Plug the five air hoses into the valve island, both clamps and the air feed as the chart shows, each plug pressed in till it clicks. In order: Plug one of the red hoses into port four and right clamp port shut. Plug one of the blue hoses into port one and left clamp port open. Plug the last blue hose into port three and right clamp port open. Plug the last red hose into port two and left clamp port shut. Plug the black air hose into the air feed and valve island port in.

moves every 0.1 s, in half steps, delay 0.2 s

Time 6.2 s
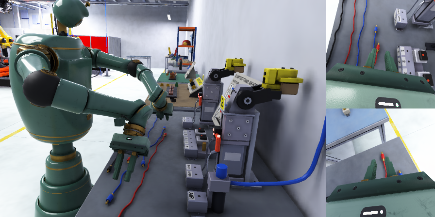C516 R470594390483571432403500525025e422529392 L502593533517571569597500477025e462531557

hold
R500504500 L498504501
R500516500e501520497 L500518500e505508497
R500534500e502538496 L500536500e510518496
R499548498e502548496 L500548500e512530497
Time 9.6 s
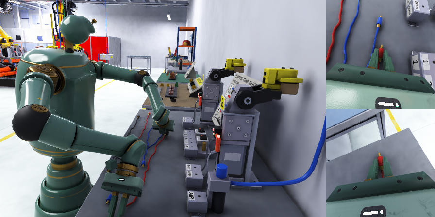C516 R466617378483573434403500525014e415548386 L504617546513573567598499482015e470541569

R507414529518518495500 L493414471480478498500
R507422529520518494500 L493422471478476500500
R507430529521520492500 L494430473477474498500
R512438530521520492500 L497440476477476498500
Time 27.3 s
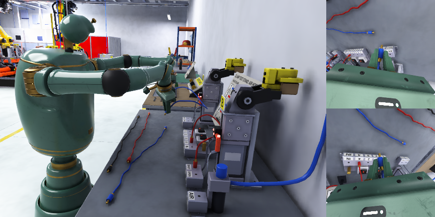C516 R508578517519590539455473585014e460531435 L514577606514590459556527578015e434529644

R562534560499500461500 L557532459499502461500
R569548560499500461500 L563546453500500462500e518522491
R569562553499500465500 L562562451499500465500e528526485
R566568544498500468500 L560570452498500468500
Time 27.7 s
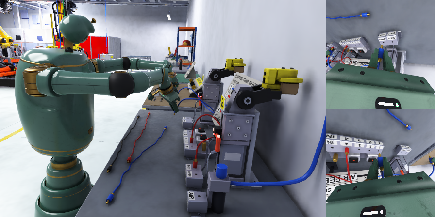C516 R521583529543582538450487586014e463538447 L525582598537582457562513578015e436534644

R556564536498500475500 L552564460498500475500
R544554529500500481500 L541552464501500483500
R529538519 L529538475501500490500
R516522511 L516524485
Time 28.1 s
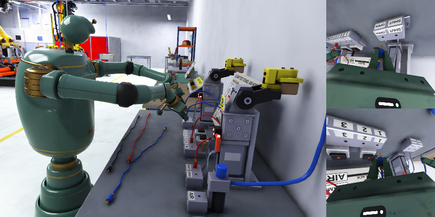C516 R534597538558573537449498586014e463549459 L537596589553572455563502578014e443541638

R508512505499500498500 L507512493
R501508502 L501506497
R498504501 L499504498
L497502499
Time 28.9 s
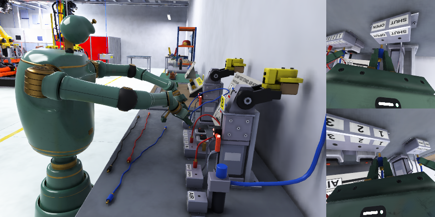C516 R538603540561571537449500586014e462552463 L541602586555571455563500578015e445543636

R503508498 L504508495
R505518497e497504507 L507518493
R502520496 L507520496
R501516497 L502516499
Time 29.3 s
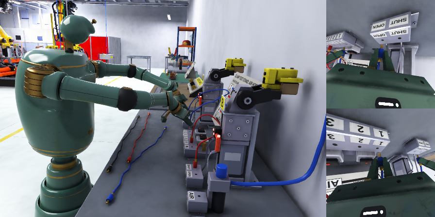C516 R539604540561571537449500586014e462552464 L541603585555571455563500578015e446544635

R499514498 L497512499
R500512500 L497512499
R500510500 L500512500
R500510500 L500510500
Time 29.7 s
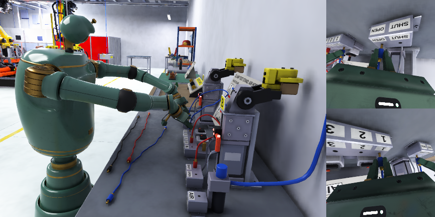C516 R539608540561571537449500586014e462554465 L542607585555571455563500578015e447546634

L499508498
hold
hold
hold
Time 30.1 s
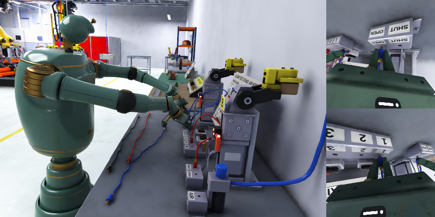C516 R539609540561570537449500586014e461555465 L542608585555570455563500578015e447547634

R500504500 L500506500
R502512499 L500512500
R502520499 L502518499
R503524498 L502522499
R504528500 L503526498
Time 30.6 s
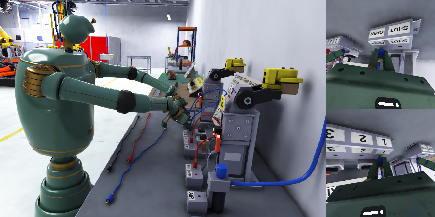C516 R539610540561570537448500586014e461555465 L542608585555570455563500578015e447548634

L503526498
L503520498
R502512499 L502508499
R500504500 L499500498
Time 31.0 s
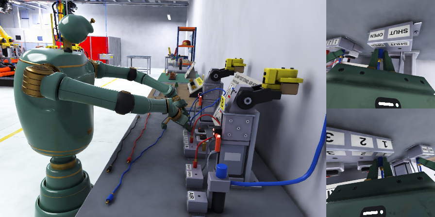C516 R539611540562569537448500586014e461556466 L542610585556569455563500578015e447549633

R499498498 L499496498
R499496498 L499492498
hold
hold
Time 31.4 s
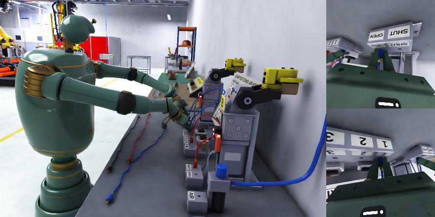C516 R539611540561571537449500586014e461556465 L542610585555570455563500578015e447548634

R499496498500500500514 L499492498500500500515
R499496498500500500510 L499492498500500500511
hold
hold
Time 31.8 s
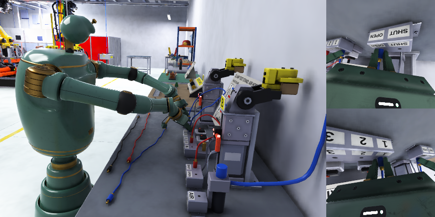C516 R539610540560571537449500586028e461555465 L542609585555571455563500578029e447547634

R494496499 L495500503
R486486492 L492492505
R473468484498498501500 L485482510503502501500
R460452474493496504500e511460450 L476472515508506502500
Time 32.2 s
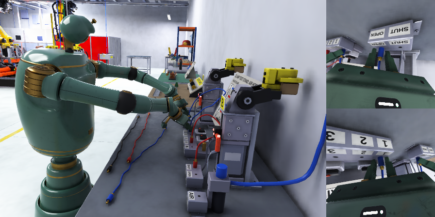C516 R538610540560571537448500586024e462555463 L542609585555571455563500578026e446547635

R449442464487494509500 L472464523516508506500e485464517
R439436456478490514500 L467460526524512511500e487456513
R434440445474488519500 L465456527529516512500e492458510
R433450431472486520500 L463456528531518511500e491462508
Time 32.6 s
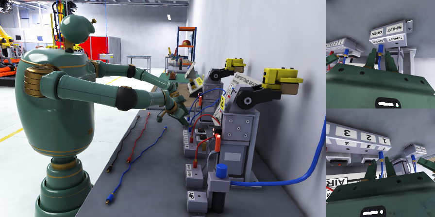C516 R529599533556576533446503584024e463544451 L537602589551576459566496575026e443540638

R436460422472486520500 L463456524532518513500
R437464419471486521500 L459454514532518513500
R436472415471486521500 L454458506532518513500
R439476411471488521500 L453458501530518514500
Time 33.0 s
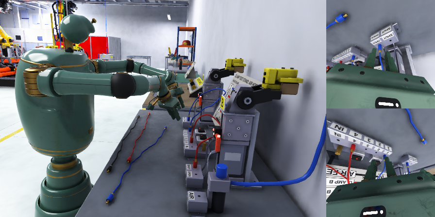C516 R515588518542588522437511577024e461531440 L529593595540588473576485563026e441532640

R442482409471488521500 L452462492530518514500
R444488408472486520500 L454468480532518513500
R446494404472486520500 L459478465532516513500
R448500400471488521500 L465490453533516515500
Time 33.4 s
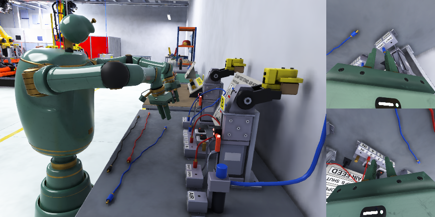C516 R502584500528596507428516567024e457522429 L519584595530595489585479548026e441526639

R449502402471488521500 L473500446533518515500
R450502404471488521500e485486481 L476506444532518513500e548466441
R449504402471488521500e475482464 L476506444531518511500e547464432
R451504401472486520500 L477506446532518513500e546470428
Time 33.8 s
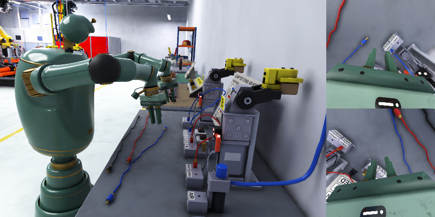C516 R490584479514598489419518556024e452518420 L512583585521597510592477531026e450519629

R451506401472486520500 L478512447532516513500
R450508404471488521500 L479520449531516511500
R449516405471488521500 L480532454529518512500
R453522407472488520500 L483538459529518512500
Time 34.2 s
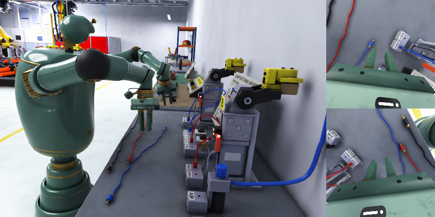C516 R480585458502596471412516544024e445515411 L507586573515594531597480514026e459514612

R454532409472488520500 L486544464531516511500
R455540410470488519500 L487546468531516511500
R457548414470486519500 L488548474531518511500
R460556421472486520500 L489552476531518511500
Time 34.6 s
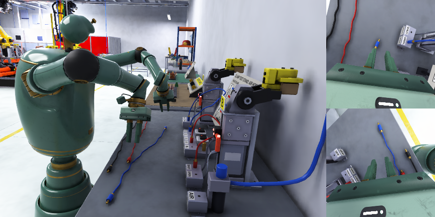C516 R469591438492587452406510533024e441517405 L503595565513586550599487497026e467517594

R465560434474488519500e505544492 L493550481528516511500
R475558454478490514500 L496542490523512509500
R487548475485494510500 L499532498516508506500e506542475
R495534492 L501522502e503534498
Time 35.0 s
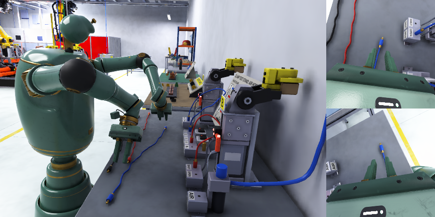C516 R461603423486575435403502523024e441526404 L501606560513574566599498483026e470526578

R497522499498498501500 L498514501e502520506
R497512499 L498506501
L500502500500502500500
R500500500 L500500500
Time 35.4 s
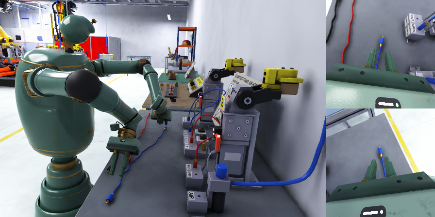C516 R460610421485571431402500521024e443530405 L501610560513571569598500481026e471531578

hold
hold
hold
R495512482e484522482 L503512524
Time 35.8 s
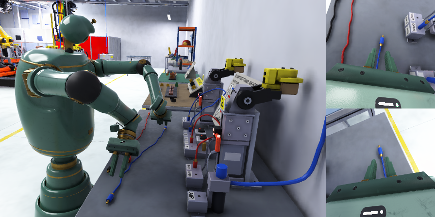C516 R460610420485571431402500521024e443530405 L501610560514571569598501480026e471531578

R491526460500498500500e467540464 L510526548500502500500
R491536449e461542461 L513538561499504498500
R491542449499498498500 L511544559499506498500
R491538460499498498500 L508538547
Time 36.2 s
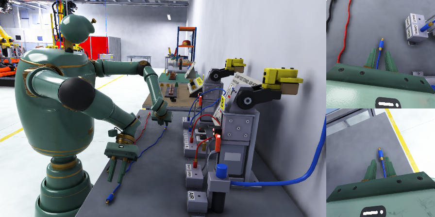C516 R459615413486571431402500520024e437537399 L503616568515571569598500479026e471535585

R493530474 L505530530e496532527
R498520485 L502518515e496530519
R498512494 L500510507e498522511
R499504498
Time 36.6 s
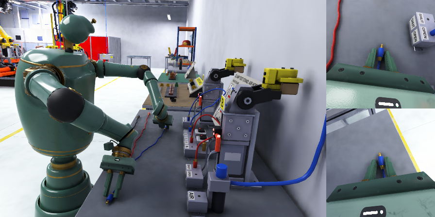C516 R458622407487571430402500519024e433542396 L505622575516571569597500477026e470542591

L499502503
hold
R499504498500500500475 L499502503501500502475
hold
hold
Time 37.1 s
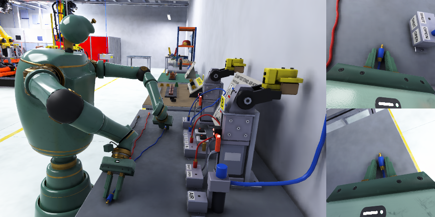C516 R458622407487571430402500519024e433542396 L505623576517571568597499477026e469543592

hold
R500500500 L499500498500498500500
R502480506503502498500 L497480492497496499500
R502456515508506497500 L495454484494492499500
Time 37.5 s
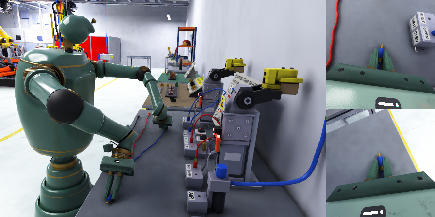C516 R458622407486570430402500519014e433542396 L505623576516571569597500477015e469543592

R502430525511510495500 L492428477489486498500
R502414529514514496500 L492416472485480495500
R502410529516518495500 L492412469482478495500
R504414528517520494500 L492414469481476496500
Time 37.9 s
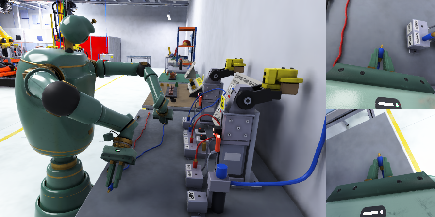C516 R458609412485576437403502525014e430533394 L504609571512576564599496487015e469532593

R506422527520520494500 L492420472479474497500
R508430523520520494500 L493430471479472497500
R515440519520520494500 L498442471478472495500
R522450517520520494500 L501448468480474494500
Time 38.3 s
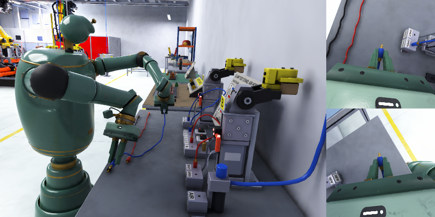C516 R460592417481585452408502539014e426523392 L502592565503584554600493506015e467519595

R523458514519518493500 L502456470480474494500
R523464509519518493500 L502466473481474496500
R519474507517516494500 L502474480482478497500
R515484505513512494500 L502482485486484497500
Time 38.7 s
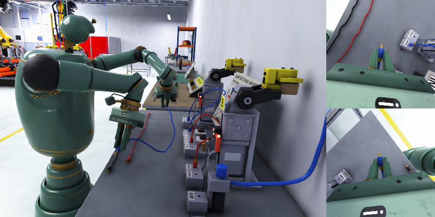C516 R465582420480592468415500552014e423519391 L503583559497592540596491527015e465513595

R509492504508508495500 L502490492491490496500
R506496501 L500496496
L499498498497498499500
R500498500500500500500
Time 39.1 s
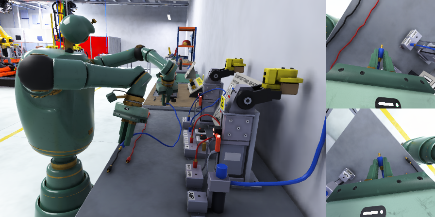C516 R467580421481595475418499558014e421520390 L503580556495594533593492536015e465512596

L498500501500500500500
hold
hold
hold
R508496502508506497500 L502494492493492497500
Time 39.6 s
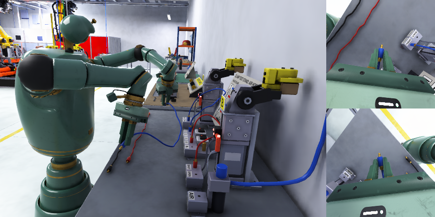C516 R467580421481595475418499558014e421519390 L503580556495594532593492536015e465512597

R515492502516514495500 L504492483485482495500
R522492500519518493500 L503492479481474496500
R529494501522522490500 L505496478478472495500
R531496500522522490500 L508496479475470494500
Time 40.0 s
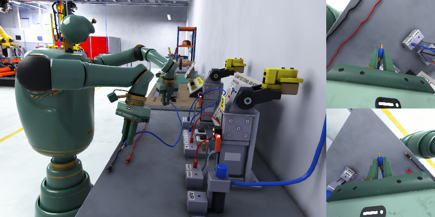C516 R471579421483597486424496564014e420521389 L503579553494597523588494548015e464512598

R532498498524522489500 L509496477474470493500
R532498498524522489500 L508496476476470492500
R533496500525522491500 L507496474477470493500
R535496499523522492500 L509496473475470494500
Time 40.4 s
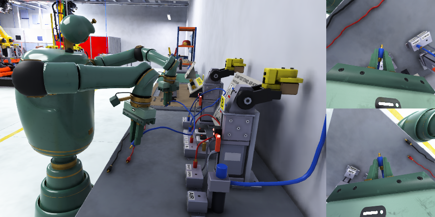C516 R478579421489599506435488575014e418523388 L505578548495600504575501567015e463513603

R537496498522522490500 L509496473474470493500
R538496500524522489500 L508496471474470493500
R538496500524522489500 L510496470477472493500
R539496499522522486500 L511494469477472491500
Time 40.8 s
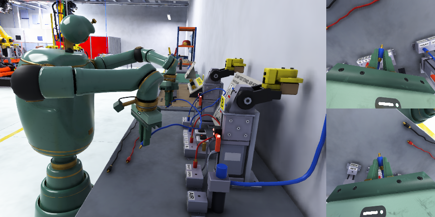C516 R486578420498597525447478582014e418526387 L507578542501599485558512581015e462515607

R542496499520520483500 L513494468477474486500
R547494499515514476500 L513494468481480477500
R551496498508508469500 L516496466487488468500
R559504500502504463500 L524502459494496464500
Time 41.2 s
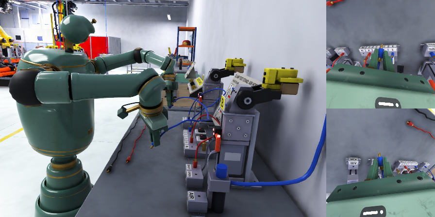C516 R496577420514591538455471585014e417529386 L510577535515594471544520588015e461517611

R567514505500502460500 L533512455497500462500
R578530514498500459500 L545530452499500461500
R583544526498500459500 L557546452499500461500
R579560535498500463500e531528516 L566562455497500462500
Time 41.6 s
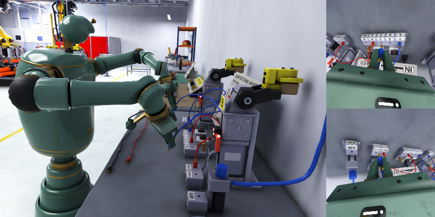C516 R510581421539584538451484585014e418533387 L517580525540586467546512588015e463518607

R570570539497500466500e536530520 L568572462497500466500
R558568539497500473500 L561568469500502474500
R546558532498500482500 L549556476500502481500
R531540523501500490500 L534538483500500488500
